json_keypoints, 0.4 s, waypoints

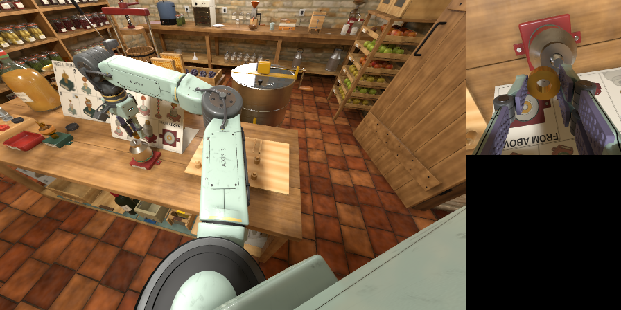R 807 138 165, 8 2 -100, 73 68 8, 34. Base. Head -22 48. Camera 229 -30 556, 62 -25 -74, -38 -93 0
{"arm": {"points": [797.5, 135.3, 284.9, 787.7, 120.0, 163.2, 827.3, 156.6, 167.4]}, "base": [0.0, 0.0, 0.000], "head": [-0.389, 0.838]}

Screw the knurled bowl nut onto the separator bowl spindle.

{"arm": {"points": [811.4, 163.4, 277.0, 797.3, 147.4, 156.8, 827.0, 180.4, 157.1]}, "head": [-0.387, 0.838]}
